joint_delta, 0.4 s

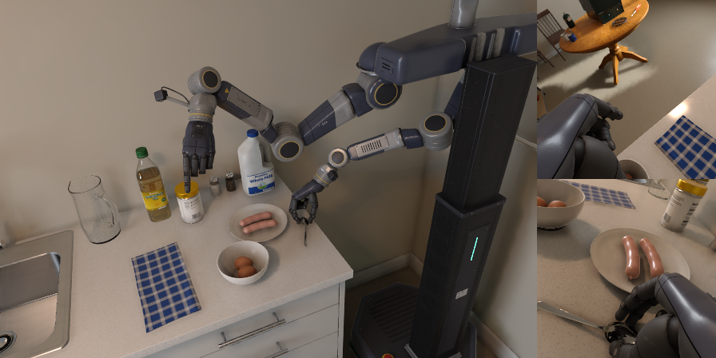R joints -100 59 81 35 -30 -33 -18, 132 436 18, -32 20 -93, 43 90 4, 21, tips 15 27 125, 24 64 126, 7 62 125, -10 40 66, -22 39 60. L joints 78 68 7 66 -44 -107 65, 59 779 345, 7 25 -96, 97 -26 0, 72, tips 15 12 123, 15 -106 124, 7 -44 74, -10 -40 66, -22 -39 59. Torso joints 741. Camera -809 856 877, 79 -26 -55, -36 -93 -8

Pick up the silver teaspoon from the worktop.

R501498501496497499502496t500500500i500500500m500492500r500500500l500500501 Lt500499500i500500500m500500500r500500500l500500500
